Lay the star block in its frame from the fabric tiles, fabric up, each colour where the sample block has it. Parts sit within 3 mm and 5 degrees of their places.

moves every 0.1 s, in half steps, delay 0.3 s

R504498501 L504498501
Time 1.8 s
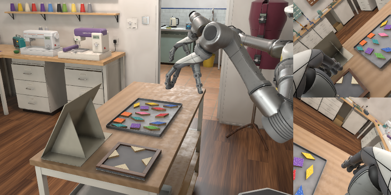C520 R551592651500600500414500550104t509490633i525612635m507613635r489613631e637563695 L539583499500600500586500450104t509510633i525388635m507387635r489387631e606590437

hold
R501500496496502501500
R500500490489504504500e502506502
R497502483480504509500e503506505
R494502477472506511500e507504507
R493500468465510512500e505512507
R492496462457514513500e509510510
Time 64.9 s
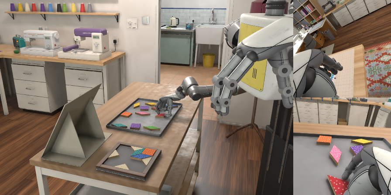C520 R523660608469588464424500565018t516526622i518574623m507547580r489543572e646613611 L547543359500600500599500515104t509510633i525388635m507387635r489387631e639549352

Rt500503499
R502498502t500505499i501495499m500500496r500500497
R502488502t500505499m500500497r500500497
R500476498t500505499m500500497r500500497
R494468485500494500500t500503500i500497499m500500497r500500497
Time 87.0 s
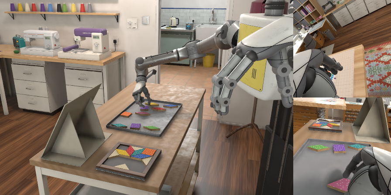C520 R502651625539588472442499418027t515520623i517581624m507547580r489544571e573575649 L547543359500600500599500515104t509510633i525388635m507387635r489387631e639550352

R519504578502504498500
R516508564
R513510545502502500500
R507510528
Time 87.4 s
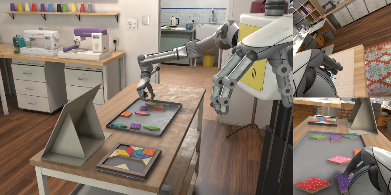C520 R507651646537588470438499421027t515520623i517581624m507547580r489544571e572575649 L547543359500600500599500515104t509510633i525388635m507387635r489387631e639550352

hold
hold
hold
hold
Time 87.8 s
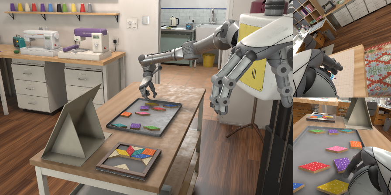C520 R509653657536588469437499423027t515520623i517581624m507547580r489544571e566576646 L547543359500600500599500514104t509510633i525388635m507387635r489387631e639550352

hold
R503498496
hold
hold
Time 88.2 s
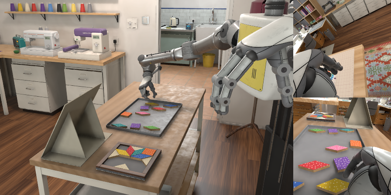C520 R509654658536588470437500422027t515520623i517581624m507547580r489544571e566576646 L547543359500600500599500515104t509510633i525388635m507387635r489387631e639550352

hold
R505506483e513498506
R508514467e525502510
R507518469e519506505
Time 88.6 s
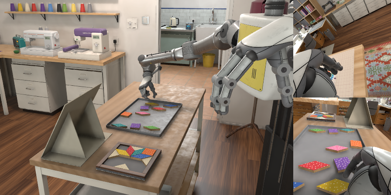C520 R509654657536588470437500422027t515520623i517581624m507547580r489544571e567576646 L547543359500600500599500515104t509510633i525388635m507387635r489387631e639550352

R503520480
R502518490
R503514496
R502508498
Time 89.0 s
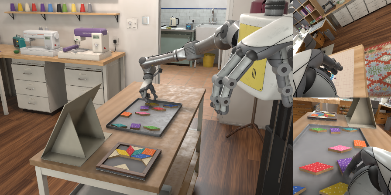C520 R510657652537588471437500422027t515520623i517581624m507547580r489544571e570577647 L547543359500600500599500515104t509510633i525388635m507387635r489387631e639550352

R502502500
hold
hold
Rt501503500i500498500
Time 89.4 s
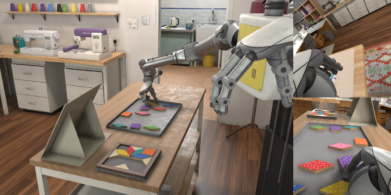C520 R510660651536588470437500422027t515520623i517581624m507547580r489544571e570579646 L547543359500600500599500515104t509510633i525388635m507387635r489387631e639550352

Rt501506500i500495500
Ri500495500
Rt501505500i501495500
Rt501505500i501495500
Rt501505500i501495500
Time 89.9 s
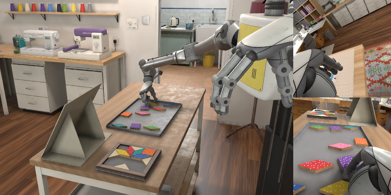C520 R510660651536588470437500422023t515523623i517578624m507547580r489544571e570579646 L547543359500600500599500515104t509510633i525388635m507387635r489387631e639550352

Rt500501500i500499500
Rt500503499i500497499m500500499r500500499
R502498498t500504498i500496498m500500497r500500497
R502488500t501506498i501494498m500500496
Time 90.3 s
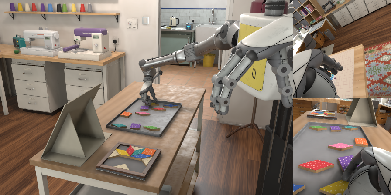C520 R510660651536588470437500422016t516528623i518573624m507547580r489544571e570579646 L547543359500600500599500515104t509510633i525388635m507387635r489387631e639550352

R500476498500502500500r500500497
R501466484t500505499i500496499m500500497r500500497
R500462465500504500500t500504499i500497499m500500497
R496468438500506500500r500501498
R494476418498508500500
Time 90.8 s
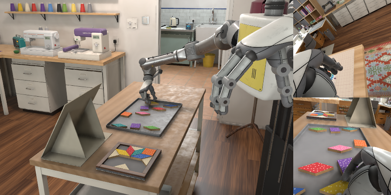C520 R510657651536588470436500423015t516529622i518572624m507547576r489544567e571577647 L547543359500600500599500515104t509510633i525388635m507387635r489387631e639550352

R492486403498508502500t500504499i501496498
R489494397498508502500i501495498e523490508
R490498395498510502500t500505499m500501499r500500499e513490506
R489498397500510502500t500506499m500501498r500501498
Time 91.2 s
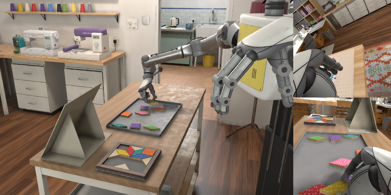C520 R508651636535588469433501426014t516529622i518572624m507547573r489545565e580572652 L547543359500600500599500515104t509510633i525388635m507387635r489387631e639550352

R490496395500510502500t500506499m500501498
R490498395498510502500t500505499m500500498r500501498
R490498395498508502500t500505498i501494498
R490498395500508502500
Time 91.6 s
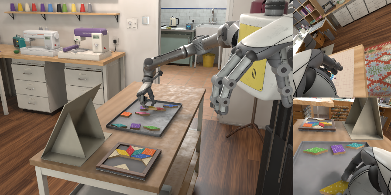C520 R506651613533588467429501430015t516529622i518572623m507548572r489545563e583570653 L547543359500600500599500515104t509510633i525388635m507387635r489387631e639550352

R490498395500510502500
R489498397500510502500
R489498397500510502500
R490498395498508502500
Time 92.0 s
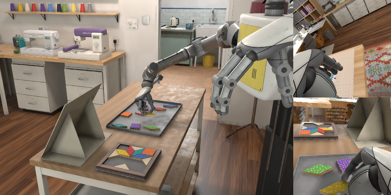C520 R504651591531588465425501434015t516529622i518572623m507548570r489546562e582571652 L547543359500600500599500515104t509510633i525388635m507387635r489387631e639550352

R488498394498508502500
R488500394500510502500
R489500397500510502500
R489498397500510502500
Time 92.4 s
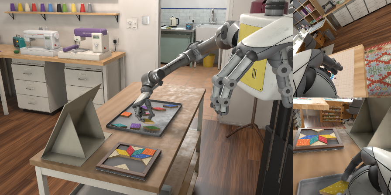C520 R501651568529588463421501439015t516529622i518572623m507548570r489546562e576577649 L547543359500600500599500515104t509510633i525388635m507387635r489387631e639550352

R490498395500508502500
R490498395500508502500
R491500397500510502500
R491500397500510502500
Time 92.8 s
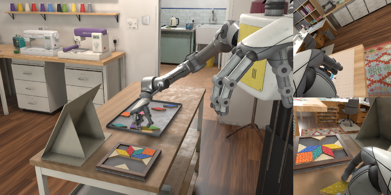C520 R499650545527588461417500445015t516529622i518572623m507548570r489546562e572592640 L547543359500600500599500515104t509510633i525388635m507387635r489387631e639550352

R491500397500508502500
R489498399500508502500
R491500401500508500500
R490500403500508500500
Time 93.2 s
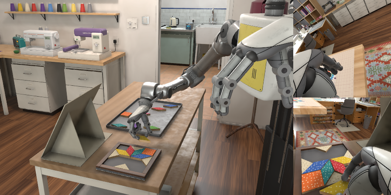C520 R497651522524588459413500450015t516529622i518572623m507548570r489546562e567608623 L547543359500600500599500515104t509510633i525388635m507387635r489387631e639550352

R494502414500508502500
R496504430500506502500
R497508449500504502500
R496508465500504502500
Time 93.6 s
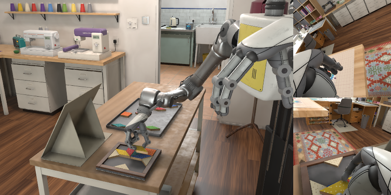C520 R494651500522588458411501455015t516529622i518572623m507548570r489546562e561619604 L547543358500600500599500515104t509510633i525388635m507387635r489387631e639550352

R499506482t500505499i500495498
Rt500504499i500497499m500500501r500499501
Rm500500502r500499502
Rt500504499
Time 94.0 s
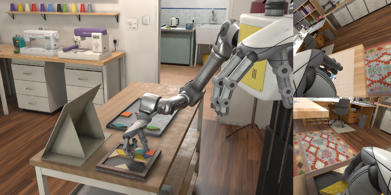C520 R493653489520588457409500458015t516529622i518572623m507548570r489546562e560623591 L547543358500600500599500515104t509510633i525388635m507387635r489387631e639550352

Rm500500502r500500502
hold
R501500504
R501500506
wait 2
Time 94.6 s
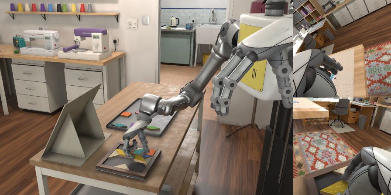C520 R493653489519588457409500458015t516529622i518572623m507548573r489545565e560624590 L547543358500600500599500515104t509510633i525388635m507387635r489387631e639550352

hold
R504498501496502499500
R504502501490504498500
R504504501490504498500
R502506502494502499500
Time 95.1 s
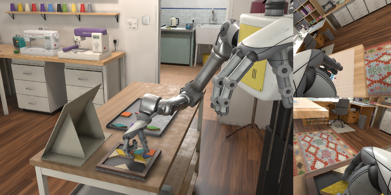C520 R493653489519588457409500458015t516529622i518572623m507548573r489545565e560624591 L547543358500600500599500515104t509510633i525388635m507387635r489387631e639550352

R501506504
R499506506
R499504506
R501504504
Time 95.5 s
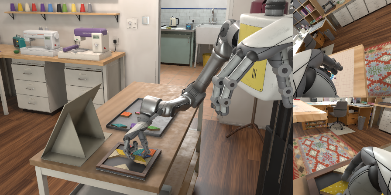C520 R493654489520585452408499460015t516529622i518572623m507548573r489545565e563625591 L547543358500600500599500515104t509510633i525388635m507387635r489387631e639550352

R504504503
R504504501
R504506501
R502506502
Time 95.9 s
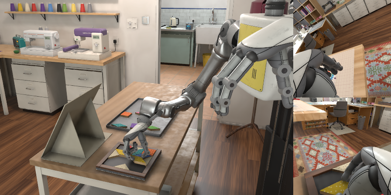C520 R493656489520585452408499460015t516529622i518572623m507548573r489545565e563625591 L547543358500600500599500515104t509510633i525388635m507387635r489387631e639550352

R502502502
Rt500503500i501496499
hold
hold
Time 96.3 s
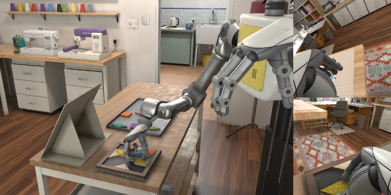C520 R493657489520585452408499460015t516529622i518572623m507548573r489545565e564625591 L547543358500600500599500515104t509510633i525388635m507387635r489387631e639550352

hold
Rt500502499i500498499
Rt500500499i499500500
Rt500499500i500501500
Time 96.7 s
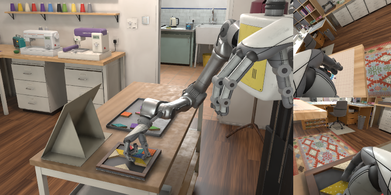C520 R493657489520585452408499460015t516528623i518572624m507548573r489545565e564625591 L547543358500600500599500515104t509510633i525388635m507387635r489387631e639550352

hold
Rt500498500i500502500
Rt499496500i499505500m500500503r500499503
Rt499493500i499508500m500499505r500499505
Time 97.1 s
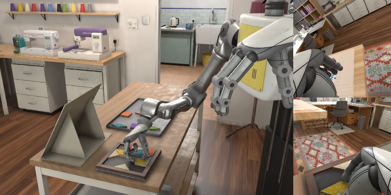C520 R494657489520585452408499460016t516528622i518572624m507548573r489545565e564625591 L547543358500600500599500515104t509510633i525388635m507387635r489387631e639550352

Ri499506500m500499505r500499505
Rm500500504
hold
R502492502r500500501
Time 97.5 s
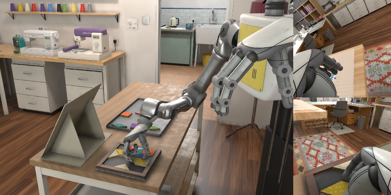C520 R493657489520585452408499460024t515523623i517579624m507547577r489544569e564625591 L547543358500600500599500515104t509510633i525388635m507387635r489387631e639550352

R502480502
R504474515500496500500
R506474538500490500500
R510480563500484500500
R514488586500478500500
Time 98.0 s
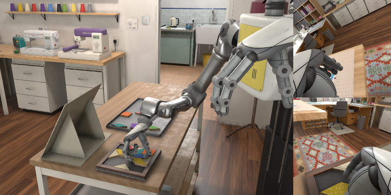C520 R493655489520585452408499460027t515521623i517580624m507547580r489544571e564625591 L547543358500600500599500515104t509510633i525388635m507387635r489387631e639550352

R515492600500474500500
R516496606500472500500
R516496608502472500500
R516498610502472498500
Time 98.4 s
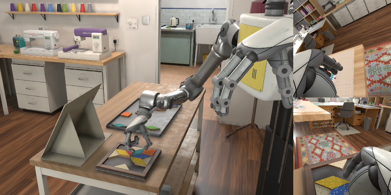C520 R495651501524586455413498451027t515521623i517581624m507547580r489544571e561618605 L547543358500600500599500514104t509510633i525388635m507387635r489387631e639550352

R516498610500472498500
R516498610500472500500
R516498610500472500500
R516498610500472498500
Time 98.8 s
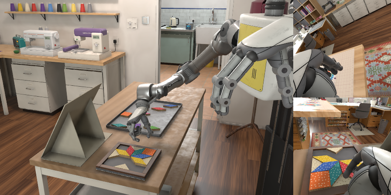C520 R499651525532587462425499434027t515521623i517581624m507547580r489544571e560600627 L547543359500600500599500515104t509510633i525388635m507387635r489387631e639550352

R516498610502472498500
R518500609502472500500
R518500609500472500500
R516498608500472498500
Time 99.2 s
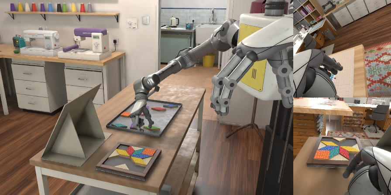C520 R502651548539587469440499420027t515521623i517581624m507547580r489544571e561584639 L547543359500600500599500515104t509510633i525388635m507387635r489387631e639550352

R518498609502472498500
R518500611502472500500
R518500609502472500500
R518500609502472498500
